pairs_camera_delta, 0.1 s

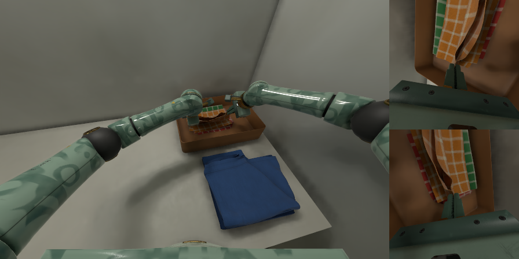R 182 -93 676, -27 20 94, -18 -97 15, 2. L -15 -58 654, -2 16 99, 18 97 -15, 2. Base. Head 0 49. Camera 553, 0 -66 -75

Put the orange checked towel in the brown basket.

R: position x=+2 y=+12 z=+2 rotation rx=-1.5 ry=+0.4 rz=-0.3 grip=+2 | L: position x=+1 y=+12 z=+2 rotation rx=-1.5 ry=+0.0 rz=+0.0 grip=-2
